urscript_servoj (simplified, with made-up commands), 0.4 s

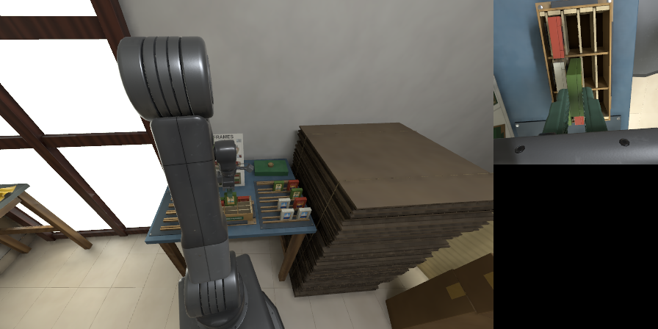R joints 10 23 110 0 47 95, 394 -127 970, 0 0 -100, -96 27 0, 15. Torso joints 478. Base. Camera -89 -30 1530, 73 -26 -63, -34 -94 0
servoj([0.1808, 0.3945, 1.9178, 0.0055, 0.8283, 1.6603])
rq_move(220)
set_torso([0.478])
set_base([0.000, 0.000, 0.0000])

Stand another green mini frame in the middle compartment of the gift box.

servoj([0.1800, 0.4998, 1.9588, 0.0066, 0.6803, 1.6600])
rq_move(236)
